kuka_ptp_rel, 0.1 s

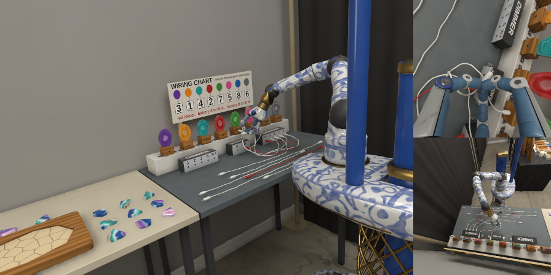R joints 60 62 71 97 -37 41 15, 610 -12 953, 32 48 -81, 95 -13 29, 1, tips 0 -9 133, 5 3 130, -8 7 133. Torso joints 544. Base. Camera -491 943 1347, 81 -52 -26, -56 -82 -11

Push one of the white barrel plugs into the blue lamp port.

PTP_REL {A1 1.74, A2 -1.47, A3 -1.01, A4 -0.60, A5 0.99, A6 -1.24, A7 1.93}
GRIP(0.0)
SET_thumb({thumb_x 0.0, thumb_y 1.1, thumb_z 0.0})
SET_index({index_x -1.1, index_y -0.9, index_z -1.0})
